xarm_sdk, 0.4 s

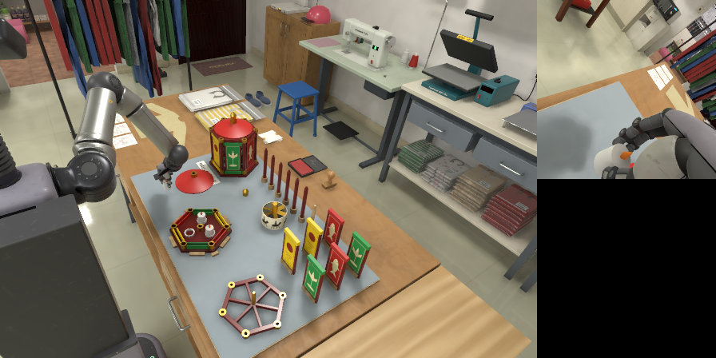R 337 -395 79, 0 0 -100, 98 18 0, 20, tips 12 22 105, 21 54 106, 5 55 105, -8 34 49. Base. Camera -695 -153 931, 64 -44 -63, -53 -85 5
arm.set_servo_cartesian([336.6, -394.9, 78.6, 179.9, 0.1, 100.2])
arm.set_gripper_position(207)
arm.move_thumb(12.1, 22.5, 104.9)
arm.move_index(20.7, 54.3, 105.6)
arm.move_middle(5.2, 55.0, 105.2)
arm.move_ring(-8.2, 34.2, 49.0)
base.move(0.0, 0.0, 0.0)

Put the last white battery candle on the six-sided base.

arm.set_servo_cartesian([217.3, -390.9, 111.2, 179.9, -0.1, 100.2])
arm.set_gripper_position(49)
arm.move_thumb(15.5, 41.0, 99.4)
arm.move_index(18.7, 43.9, 102.6)
arm.move_middle(5.2, 47.5, 102.2)
arm.move_ring(-8.2, 35.6, 47.0)
